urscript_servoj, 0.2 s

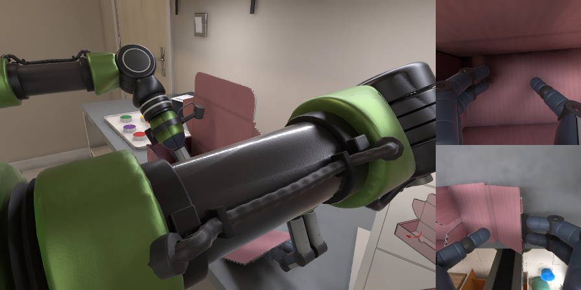R joints 6 6 90 49 -96 93, 507 -164 41, 1 16 -99, -6 -99 -16, 45, tips 0 -32 129, 12 30 130, -12 30 130. L joints -8 -1 95 38 -77 73, 533 91 23, 42 -2 -91, -21 -97 -8, 57, tips 0 40 145, 12 -34 146, -12 -34 147. Torso joints 747. Base. Camera 277 -332 313, 56 71 -42, 80 -60 5
servoj([0.1101, 0.1097, 1.5717, 0.8599, -1.6806, 1.6220]) # right
rq_move(165) # right
set_thumb([0.000, -0.032, 0.129]) # right
set_index([0.012, 0.030, 0.130]) # right
set_middle([-0.012, 0.030, 0.130]) # right
servoj([-0.1469, -0.0119, 1.6532, 0.6717, -1.3435, 1.2732]) # left
rq_move(140) # left
set_thumb([0.000, 0.040, 0.145]) # left
set_index([0.012, -0.034, 0.146]) # left
set_middle([-0.012, -0.034, 0.147]) # left
set_torso([0.747])
set_base([0.000, 0.000, 0.0000])

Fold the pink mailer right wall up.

servoj([0.1157, 0.1141, 1.5517, 0.8682, -1.6755, 1.6088]) # right
set_middle([-0.012, 0.029, 0.130]) # right
servoj([-0.1578, -0.0098, 1.6295, 0.6357, -1.3299, 1.2752]) # left
rq_move(171) # left
set_thumb([0.000, 0.032, 0.146]) # left
set_index([0.012, -0.035, 0.146]) # left
set_base([0.000, 0.000, 0.0002])
